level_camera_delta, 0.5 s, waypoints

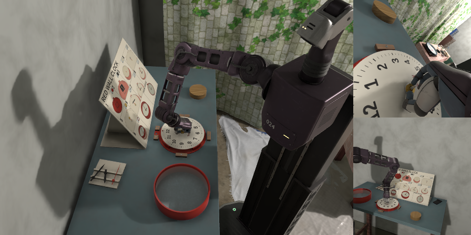R 40 1067 942, 0 100 0, 90 0 44, 7, tips 14 25 90, 15 52 91, 5 36 60, -8 34 54, -18 33 48. Base. Camera 1092, 1 72 70, 100 -1 0

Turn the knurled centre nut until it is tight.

R497500498500623500493t500506498i501495499m500500495r500500497l501500497 B500500500
